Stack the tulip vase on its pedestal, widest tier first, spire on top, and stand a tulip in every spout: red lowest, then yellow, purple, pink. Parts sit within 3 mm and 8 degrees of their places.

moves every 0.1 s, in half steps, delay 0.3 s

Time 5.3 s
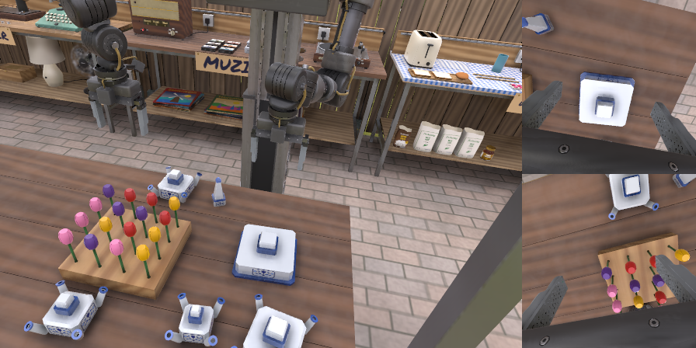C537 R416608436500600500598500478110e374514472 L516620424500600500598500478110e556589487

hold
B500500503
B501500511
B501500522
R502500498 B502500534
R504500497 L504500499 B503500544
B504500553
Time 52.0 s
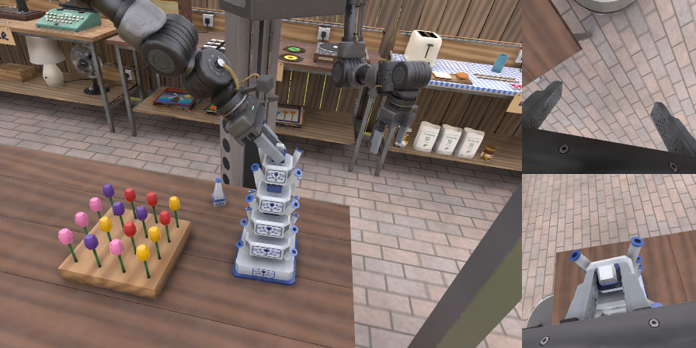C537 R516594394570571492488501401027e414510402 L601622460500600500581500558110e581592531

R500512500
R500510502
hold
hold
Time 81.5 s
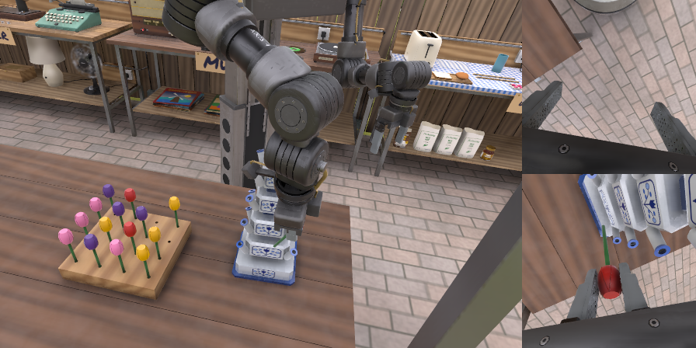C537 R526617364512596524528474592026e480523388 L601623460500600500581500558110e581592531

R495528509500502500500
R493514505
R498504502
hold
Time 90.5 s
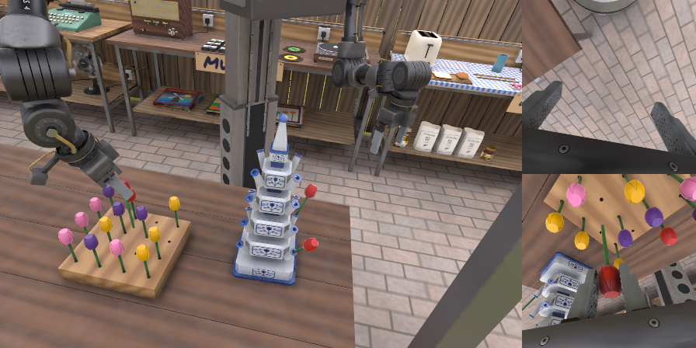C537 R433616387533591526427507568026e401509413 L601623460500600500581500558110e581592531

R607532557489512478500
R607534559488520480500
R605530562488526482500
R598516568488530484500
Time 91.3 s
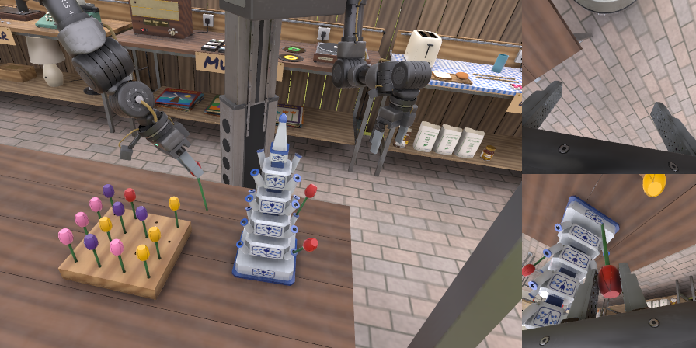C537 R471618409557582503447534578026e396508419 L601622460500600500581500558110e581592531

R567528541493516489500
R546536516497510494500e548564474
R524532501
R509520491
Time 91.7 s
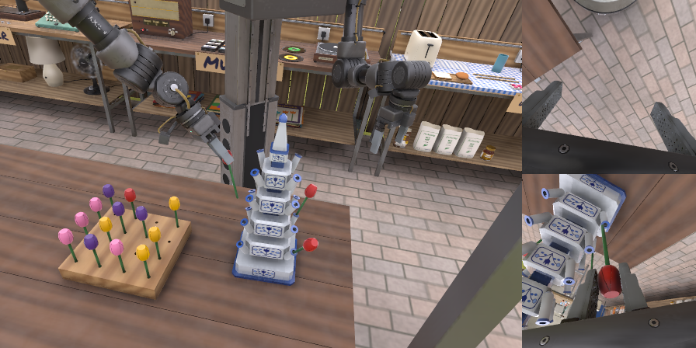C537 R487618422563576487464543583026e401518415 L601622460500600500581500558110e581592531

R505510495
R502504500
hold
hold
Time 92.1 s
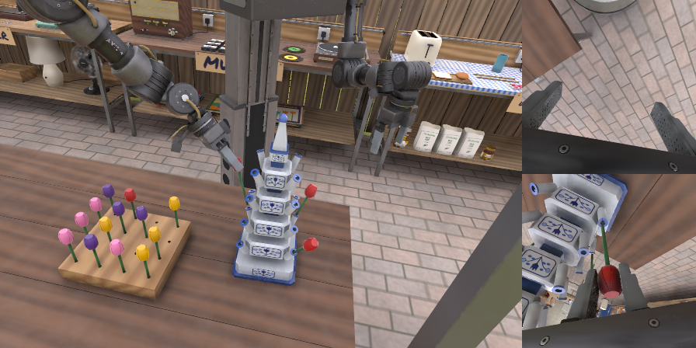C537 R492624422564575485468545583026e408527411 L601623460500600500581500558110e581592531

hold
R500502498
R500504498
R502508498502500500500
R504510499
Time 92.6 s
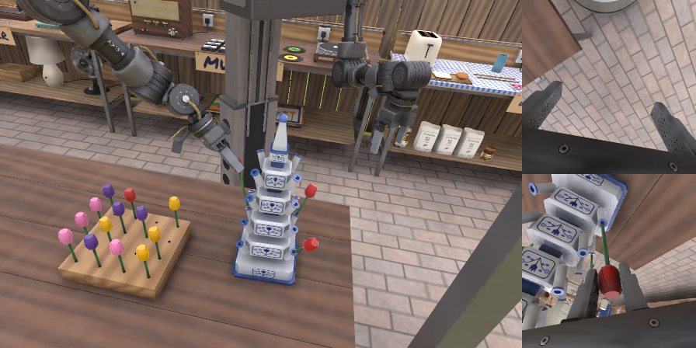C537 R492624422564575485468545583026e408527411 L601623460500600500581500558110e581592531

R504510497
R504510497
R503510496
R502506498
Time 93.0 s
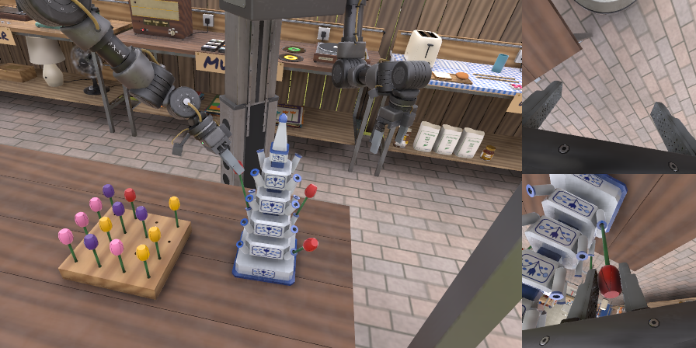C537 R493626422564575485468544584026e409528410 L601622460500600500581500558110e581592531

hold
hold
R505510495
R507522491
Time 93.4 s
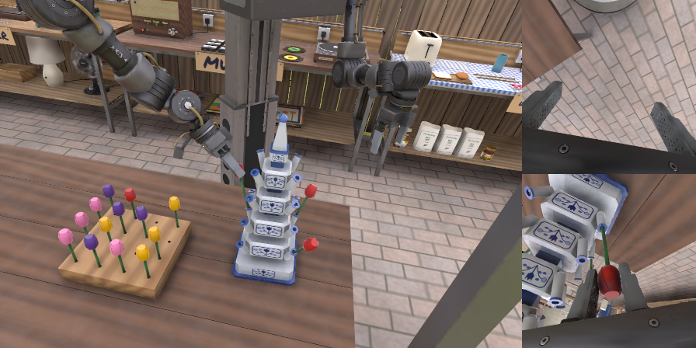C537 R493627421564575485468544584026e410529410 L601622460500600500581500558110e581592531

R510530487
R510530489
R507522491
R505516495500500500517
hold
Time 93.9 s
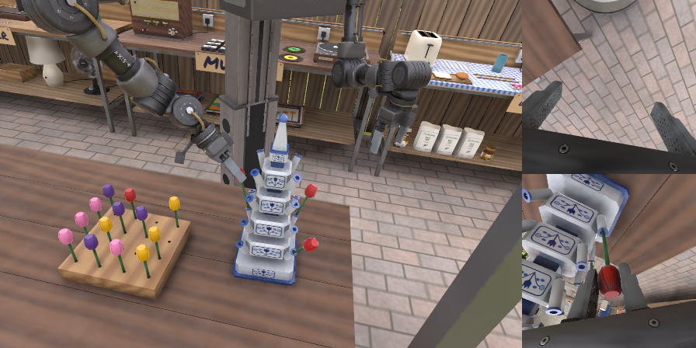C537 R495631420564575485468544584026e413532409 L601622460500600500581500558110e581592531

hold
hold
hold
R500500500
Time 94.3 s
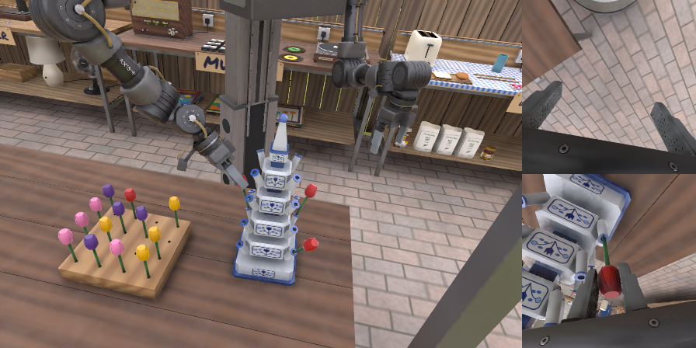C537 R496634418565575485468544584030e415534409 L601622460500600500581500558110e581592531

R498496502
R489480507
R476458513
R459438519498498502500
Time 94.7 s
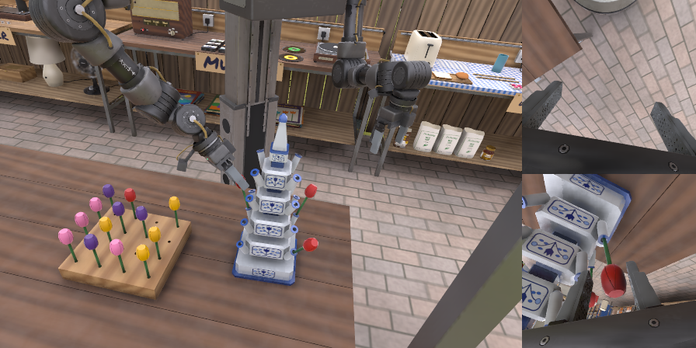C537 R496634418564575485468544584043e415534409 L601623460500600500581500558110e581592531

R449430521496498503500
R450446515495496507500
R459468507493494509500
R478486501
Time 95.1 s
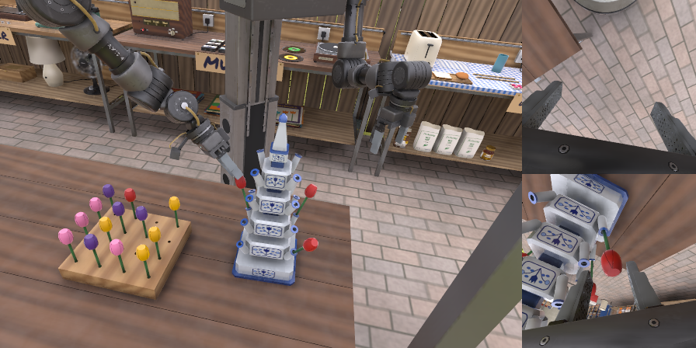C537 R490626421564576485467544583043e409528411 L601623460500600500581500558110e581592531

R492496499
hold
hold
hold
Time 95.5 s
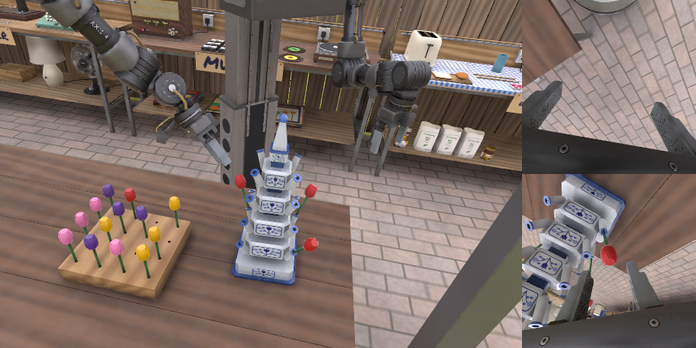C537 R483619423561578484462546580043e401520415 L601622460500600500581500558110e581592531

B500500496
B500500483
B499500466
R496500499 B499500449
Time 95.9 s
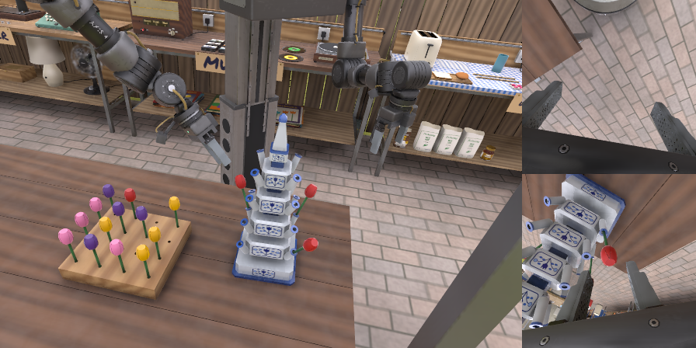C537 R483620422561578484462546581043e401519415 L601622460500600500581500558110e581592531

L494498499 B499500439
B499500435
R500500502 B499500435
B499500441
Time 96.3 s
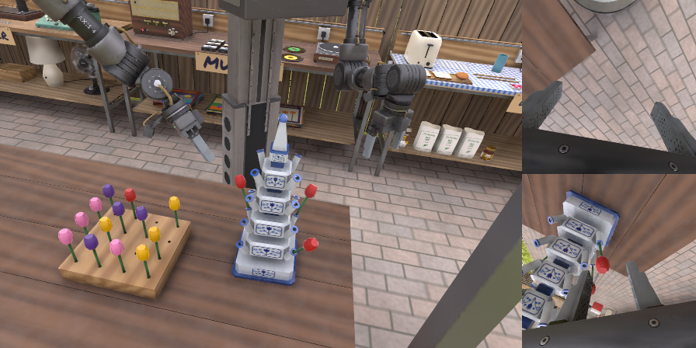C537 R471620426559578477472546584043e391519426 L592623451500600500587500549110e581592525

B499500453
B499500470
L502500500 B500500488
R504498499 L504500501
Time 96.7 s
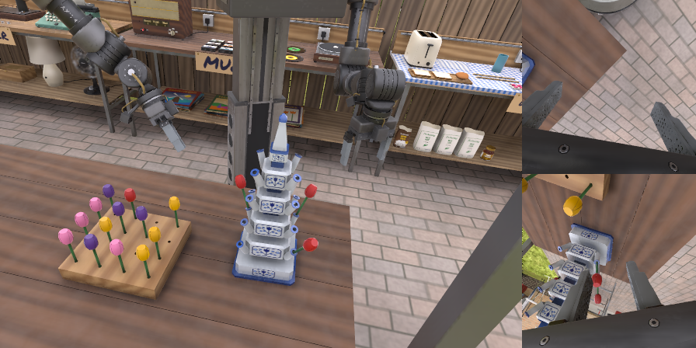C537 R452620436554578467488546588043e373519451 L575622438500600500595500532110e578592512

hold
hold
R500500500
hold
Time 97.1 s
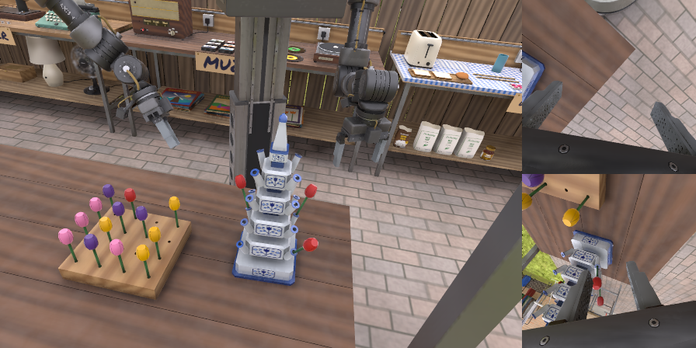C537 R448620439552578465491546588043e369519459 L572622435500600500596500528110e577592509

L500500500
hold
hold
hold
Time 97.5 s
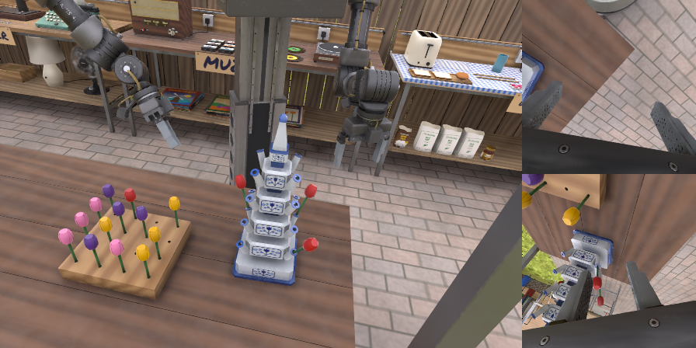C537 R449620438552578465491546588043e369519458 L572622436500600500596500528110e577592509

hold
R487508488506504499500
R473518474514508500500
R455528458522512499500
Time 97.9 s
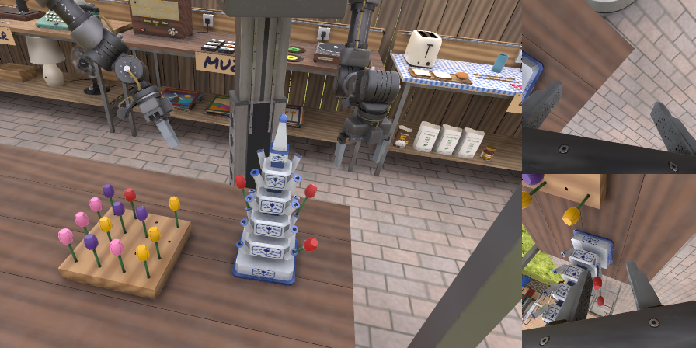C537 R449620438552578465491546588043e369519458 L572623435500600500596500528110e577592509

R442532448526514499500
R433532443530518500500
R431528442532520502500
R432520447532522502500
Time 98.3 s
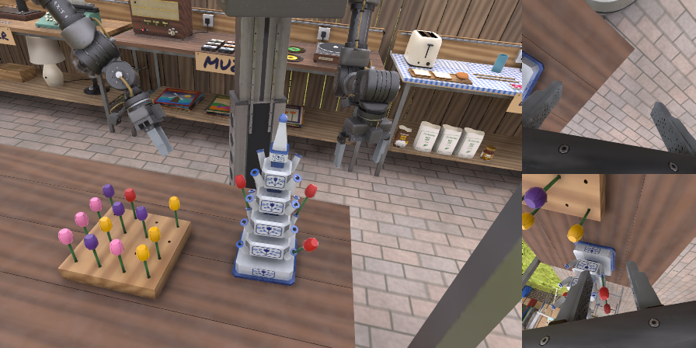C537 R441624431551581472498534594043e369517458 L572622435500600500596500528110e577592509

R438516449530524504500
R448522455528524504500
R457530462524520505500
R473538474516514504500
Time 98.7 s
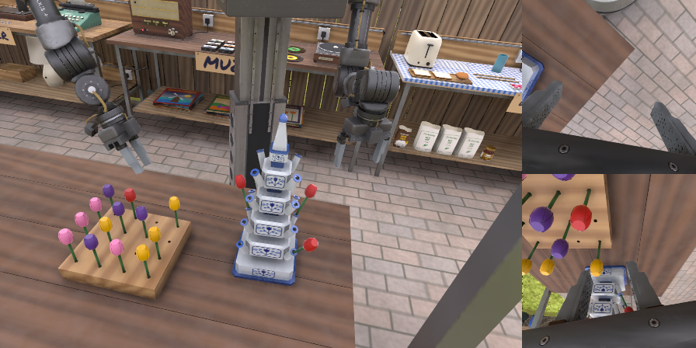C537 R429629422548586481510516598043e369516456 L572622435500600500596500528110e577592509

R487540488
R498528498
R500512500
hold
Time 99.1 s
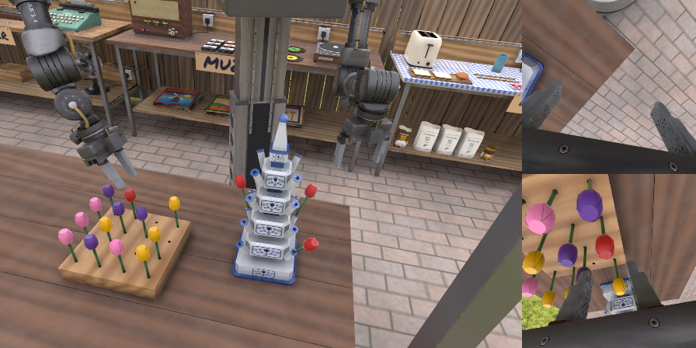C537 R422635415544589488522502598043e372518452 L572622435500600500596500528110e577592509

hold
hold
R500524500e512512485
R500546500
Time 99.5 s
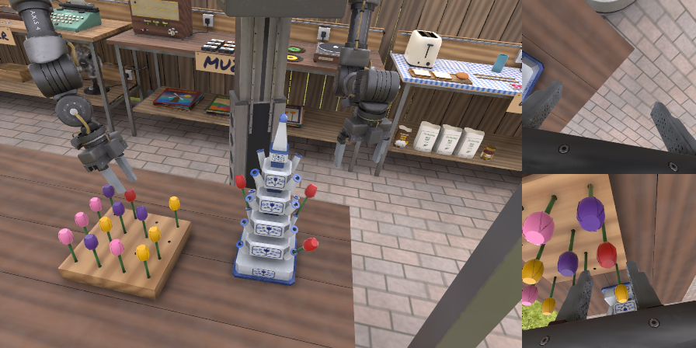C537 R421637415543589488522502598043e373520450 L572622435500600500596500528110e577592509

R502554498
R500546498
R500528500
hold
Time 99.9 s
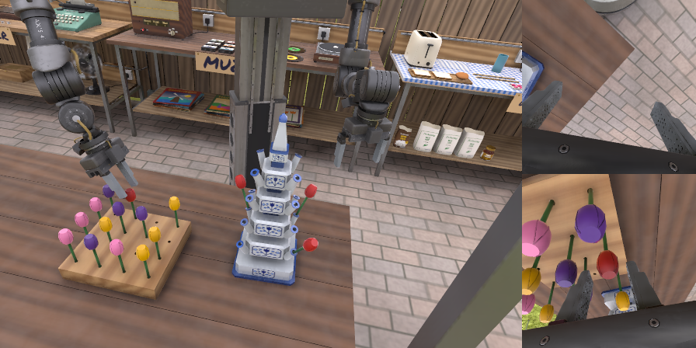C537 R421643415543589488522502598043e375523448 L572622435500600500596500528110e577592509

hold
R502498500500500500479
hold
hold
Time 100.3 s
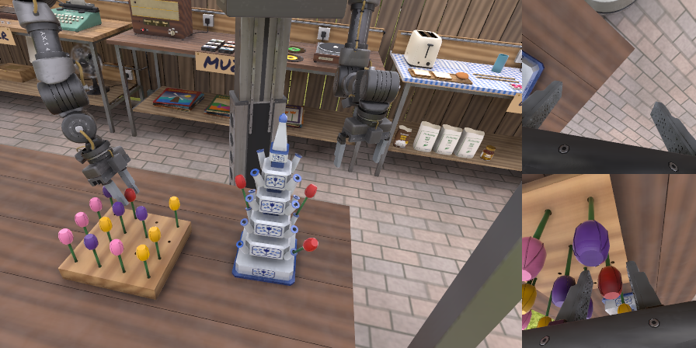C537 R421648415543589488522503598043e378528446 L572622435500600500596500528110e577592509

hold
hold
hold
R500496500
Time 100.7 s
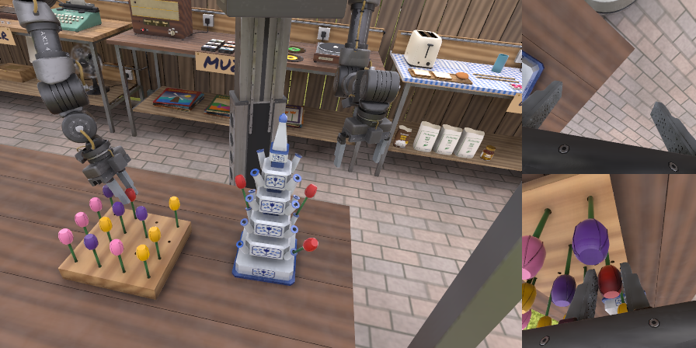C537 R422648415543589488522502598026e378527446 L572622435500600500596500528110e577592509

R500480502500500500494
R500458502
R497436504
R498418502
R500402500
